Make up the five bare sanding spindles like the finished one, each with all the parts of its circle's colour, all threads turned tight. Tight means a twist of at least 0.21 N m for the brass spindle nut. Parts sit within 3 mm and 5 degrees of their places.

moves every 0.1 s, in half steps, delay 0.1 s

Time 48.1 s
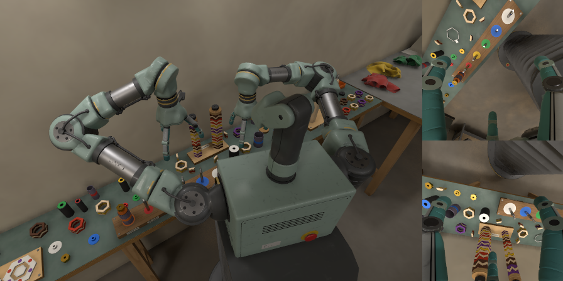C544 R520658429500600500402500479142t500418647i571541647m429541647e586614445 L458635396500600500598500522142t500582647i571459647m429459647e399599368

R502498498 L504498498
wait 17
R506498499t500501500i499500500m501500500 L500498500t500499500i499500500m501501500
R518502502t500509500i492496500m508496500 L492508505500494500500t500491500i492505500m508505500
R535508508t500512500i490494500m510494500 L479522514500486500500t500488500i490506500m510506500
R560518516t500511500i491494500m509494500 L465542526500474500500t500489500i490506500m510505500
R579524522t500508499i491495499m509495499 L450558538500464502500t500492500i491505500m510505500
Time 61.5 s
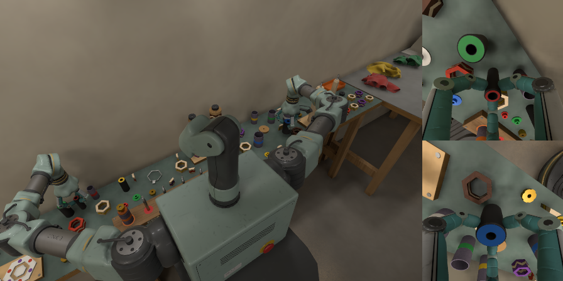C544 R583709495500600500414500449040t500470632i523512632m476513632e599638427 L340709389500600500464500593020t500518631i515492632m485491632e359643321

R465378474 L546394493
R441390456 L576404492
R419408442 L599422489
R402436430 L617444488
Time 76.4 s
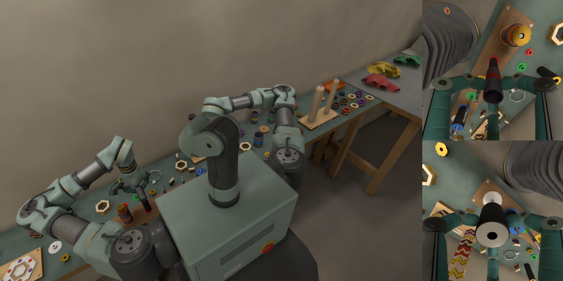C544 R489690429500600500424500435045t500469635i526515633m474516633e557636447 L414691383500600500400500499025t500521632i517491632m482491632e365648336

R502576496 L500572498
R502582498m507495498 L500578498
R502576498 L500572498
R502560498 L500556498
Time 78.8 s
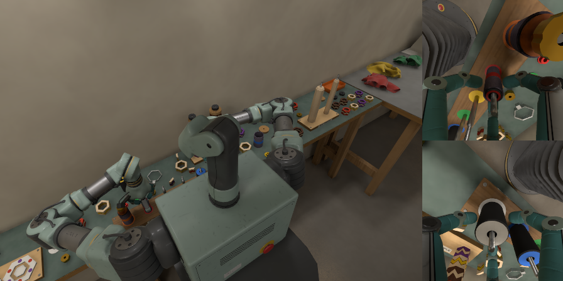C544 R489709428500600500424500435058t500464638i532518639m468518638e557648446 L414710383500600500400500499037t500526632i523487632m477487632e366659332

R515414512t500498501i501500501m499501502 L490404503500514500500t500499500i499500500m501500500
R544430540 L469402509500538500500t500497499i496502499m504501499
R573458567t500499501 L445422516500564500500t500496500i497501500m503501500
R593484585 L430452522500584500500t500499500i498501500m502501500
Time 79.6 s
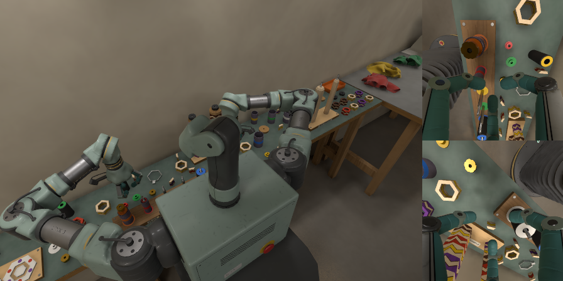C544 R508695446500600500424500435060t500462640i533519639m467519640e578637440 L399692388500600500416500555027t500522631i518490631m482490631e361640329

R604516593e563488465 L433576517500560502500t500497500i496502499m503502499
R604514593 L451568511500542502500t500501501i502499502m498499502
R600514592 L470548505500526502500t500501501
R593512585 L484526502
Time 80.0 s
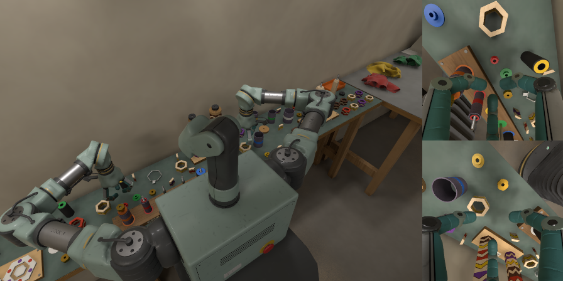C544 R525698462500600500424500435060t500462640i533519639m467519640e590636434 L387704392500600499444501583024t500521632i516491631m483490631e361642327

R580512572
R564508558
R544504538 L500498498
R522500520
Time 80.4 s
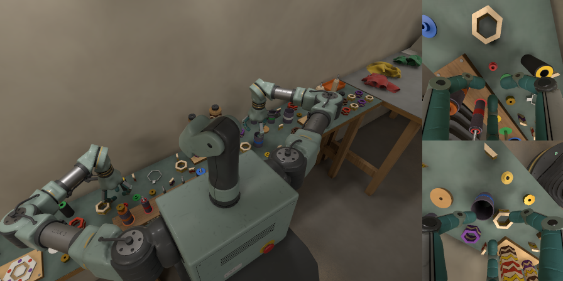C544 R540701476500600500424500435060t500462640i533519639m467519640e594636431 L385707393500600499449500586028t500522633i519489633m481489633e361644327

hold
hold
hold
R500496496
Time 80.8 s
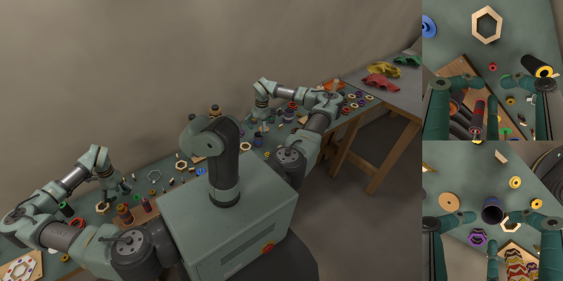C544 R543701479500600500424500435060t500462640i533519639m467519640e595636431 L385707393499600499449500586028t500522633i519489633m481489633e361644327

hold
L500504498
L500518498502500498500
L500540496
L500560496
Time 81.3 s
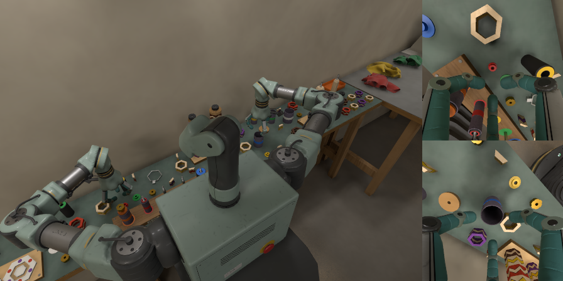C544 R543701478500600500424500435060t500462640i533519639m467519640e595636430 L385709393500600500449500586028t500522633i519489633m481489633e361645327

L500574496
L502580496
L502574496
L500560498
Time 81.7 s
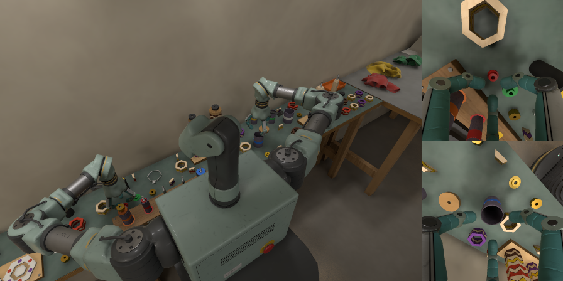C544 R543701478500600500424500435060t500462640i533519639m467519640e595636430 L385722392501600500449501586028t500522633i519489633m481489633e362651326

L500540498
hold
hold
hold
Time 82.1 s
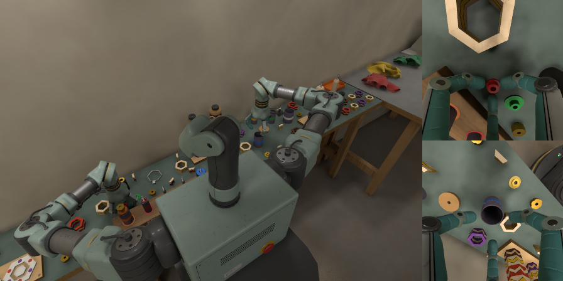C544 R543701478500600500424500435060t500462640i533519639m467519640e595636430 L385729392501600500449500586028t500522633i519489633m481489633e363656326

Lt500494500i495502500m504502500
hold
Lt500495500i495503500m504503500
Lt500496500i496503500m504503500
Lt500497500i496503500m504503500
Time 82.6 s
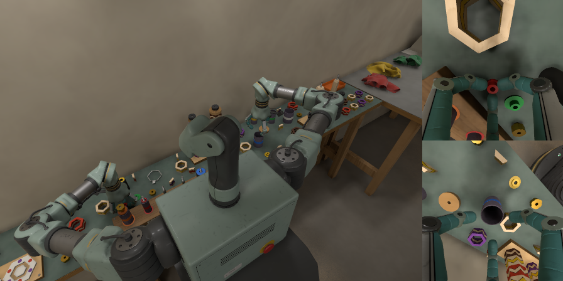C544 R543701478500600500424500435060t500462640i533519639m467519640e595636430 L385729392500600500449500586019t500517633i515491633m484491633e363656326

Lt500496500i495503500m505502500
Lt500500499i497501498m502501498
Lt500497497i494503495m505503496
Lt500495495i491505492m509505493
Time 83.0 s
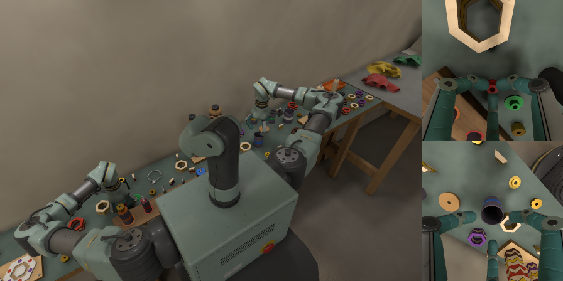C544 R543701478500600500424500435060t500462640i533519639m467519640e595636430 L385728392500600500449500586014t500515633i513493634m487493634e363656326

Lt500494496
Li492505494
Lm508503495
hold
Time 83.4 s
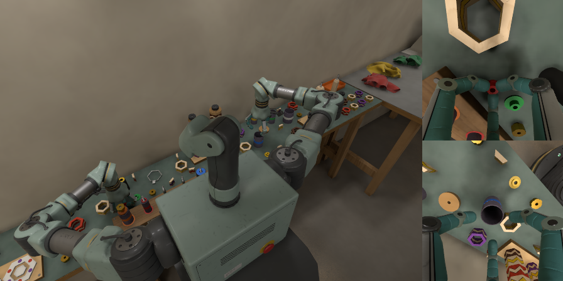C544 R543701478500600500424500435060t500462640i533519639m467519640e595636430 L385729392500600500449500586013t500514632i512493632m487494632e363656326

hold
L500482498
L500462498
L500434498
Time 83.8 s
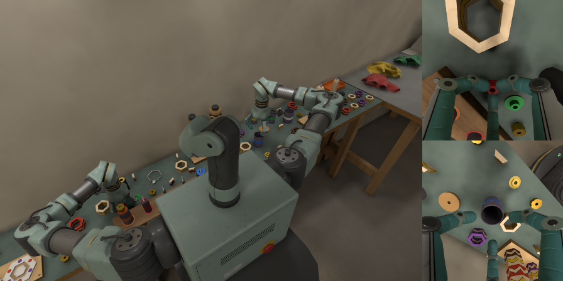C544 R543701478500600500424500435060t500462640i533519639m467519640e595636430 L385728392500600500449500586013t500514632i512493632m487493632e363656326

R500496498 L502412498
L506390497
L512376495
L527372489
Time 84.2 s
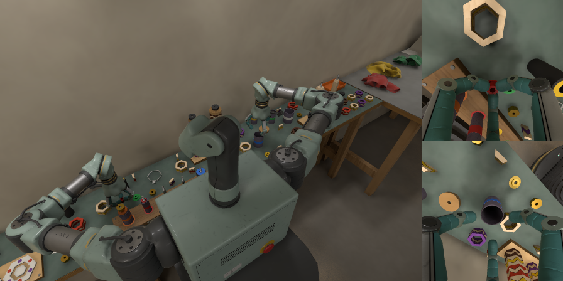C544 R543701478500600500424500435060t500462640i533519639m467519640e595636430 L385715393500600500449500586013t500514632i512493632m487493632e361649326

L546376483
L574398474
L595422468
L607452465
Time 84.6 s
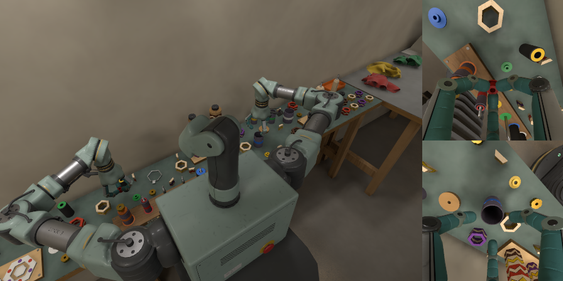C544 R543701479500600500424500435060t500462640i533519639m467519640e595636431 L392695391500600501448500586013t500514632i512493632m487493632e360638327

L603472465
L587488471
L566496475
L539500484
